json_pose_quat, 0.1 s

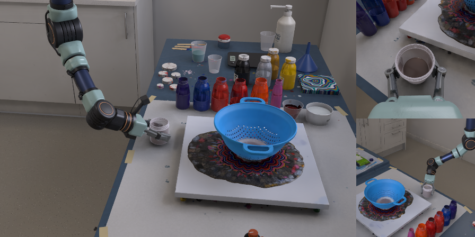R 239 159 34, 29 82 -50, 94 -34 0, 62. Base. Camera 1102 -606 795, -61 59 -52, 69 72 1
{"arm": {"position": [0.239, 0.159, 0.034], "rotation": [0.289, -0.708, -0.497, -0.410], "gripper": 0.062}, "base": [0.000, 0.000, 0.000]}

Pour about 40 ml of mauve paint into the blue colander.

{"arm": {"position": [0.239, 0.158, 0.031], "rotation": [0.287, -0.709, -0.498, -0.408], "gripper": 0.052}}
